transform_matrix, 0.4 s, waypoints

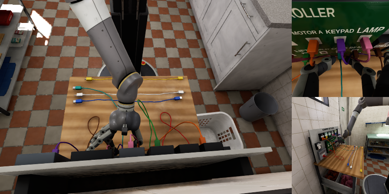R 738 -115 888, 67 -13 -73, -19 -98 0, 26, tips 0 -26 176, 30 124 157, 0 24 178, -30 124 157. Camera 861 -120 1565, -45 17 -88, 16 98 11
matrix: 0.717 -0.192 0.670 0.738 -0.143 -0.981 -0.129 -0.115 0.682 -0.003 -0.732 0.888; gripper: 0.026; thumb: 0.000 -0.026 0.176; index: 0.030 0.124 0.157; middle: 0.000 0.024 0.178; ring: -0.030 0.124 0.157

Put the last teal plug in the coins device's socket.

matrix: 0.658 -0.420 0.625 0.618 -0.322 -0.907 -0.271 -0.135 0.681 -0.023 -0.732 0.965; gripper: 0.025; thumb: 0.000 -0.025 0.176; middle: 0.000 0.023 0.178
